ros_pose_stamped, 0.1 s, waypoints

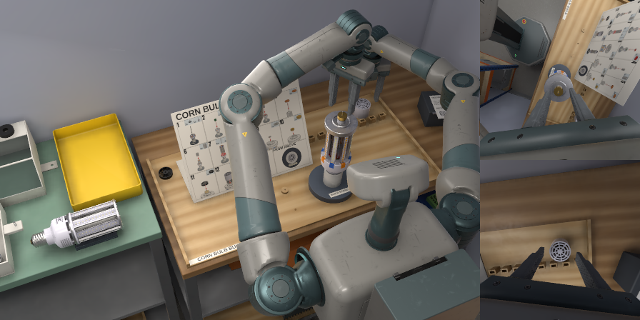R 748 -420 81, 0 0 -100, -27 -96 0, 81. L 501 -161 364, 0 0 -100, 87 49 0, 48. Base. Camera -465 514 1468, 61 -23 -76, -38 -93 -2
right_pose: {position: {x: 0.7484, y: -0.4197, z: 0.0807}, orientation: {x: -0.991, y: 0.135, z: 0.000, w: 0.001}}
right_gripper: {position: 0.0810}
left_pose: {position: {x: 0.5012, y: -0.1607, z: 0.3644}, orientation: {x: 0.504, y: 0.864, z: -0.001, w: 0.001}}
left_gripper: {position: 0.0484}
base: {forward: 0.0000, left: 0.0000, turn_left: 0.000}

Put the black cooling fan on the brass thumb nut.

right_pose: {position: {x: 0.7481, y: -0.4190, z: 0.0801}, orientation: {x: -0.991, y: 0.135, z: 0.000, w: 0.001}}
left_pose: {position: {x: 0.5377, y: -0.0500, z: 0.3611}, orientation: {x: 0.239, y: 0.971, z: 0.000, w: -0.018}}
left_gripper: {position: 0.0523}
base: {forward: -0.0002, left: 0.0000, turn_left: 0.000}
